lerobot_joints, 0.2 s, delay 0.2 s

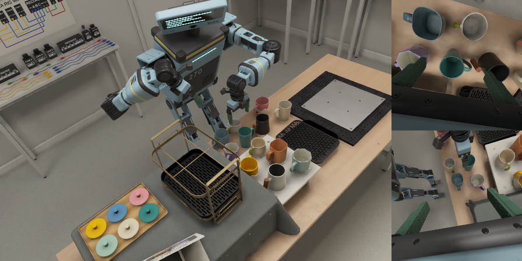R joints 119 71 -62 118 -55 94 -30, 372 -265 439, 4 49 -87, 100 -6 2, 110. L joints 106 6 -89 93 -95 91 -93, 430 -47 194, 0 0 -100, 0 100 0, 110. Torso joints 447. Base. Camera 1270 -823 1237, -62 37 -69, 63 76 -16
{"right_j1.pos": 118.9, "right_j2.pos": 71.1, "right_j3.pos": -61.8, "right_j4.pos": 117.9, "right_j5.pos": -54.7, "right_j6.pos": 93.6, "right_j7.pos": -29.9, "right_grip.pos": 100, "left_j1.pos": 106.5, "left_j2.pos": 6.2, "left_j3.pos": -89.1, "left_j4.pos": 93.1, "left_j5.pos": -95.2, "left_j6.pos": 90.6, "left_j7.pos": -93.1, "left_grip.pos": 100, "t1.pos": 446.6, "forward.pos": 0.0, "left.pos": 0.0, "turn_left.pos": 0.0}

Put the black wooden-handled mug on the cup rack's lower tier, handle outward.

{"right_j1.pos": 123.1, "right_j2.pos": 68.9, "right_j3.pos": -66.2, "right_j4.pos": 118.2, "right_j5.pos": -54.9, "right_j6.pos": 93.1, "right_j7.pos": -26.1, "right_grip.pos": 100, "left_j1.pos": 106.6, "left_j2.pos": 6.3, "left_j3.pos": -89.1, "left_j4.pos": 93.2, "left_j5.pos": -95.2, "left_j6.pos": 90.7, "left_j7.pos": -93.0, "left_grip.pos": 100, "t1.pos": 445.7, "forward.pos": 0.0, "left.pos": 0.0, "turn_left.pos": 0.0}
